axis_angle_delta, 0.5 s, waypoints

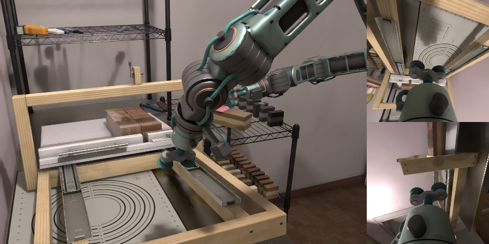R 551 104 207, 59 79 -17, -7 -15 -99, 40. L 452 577 212, 39 -14 -91, 58 80 12, 40. Camera 119 1100 537, 48 -80 -36, -86 -52 0

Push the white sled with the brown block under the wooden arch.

right position: 4.6 1.8 -0.2; rotation: 1.00 0.08 -0.05 9.5
left position: 4.9 -2.6 -1.1; rotation: -0.81 -0.57 -0.09 5.2
